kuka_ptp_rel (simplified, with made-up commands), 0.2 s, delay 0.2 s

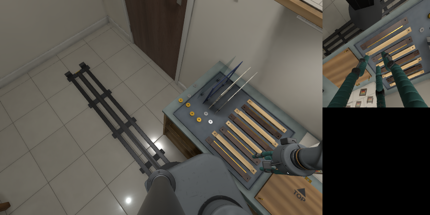R joints 45 -85 29 137 -4 17 6, 370 59 181, 0 0 -100, -50 87 0, 47. Torso joints 842. Base. Head 66 69. Camera -38 219 889, 14 32 -94, 91 -41 0

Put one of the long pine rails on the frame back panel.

PTP_REL {A1 -0.09, A2 0.21, A3 0.19, A4 -0.25, A5 0.04, A6 0.15, A7 -0.22}
SET_base({forward 2.8, left -12.0, turn_left 4.58})
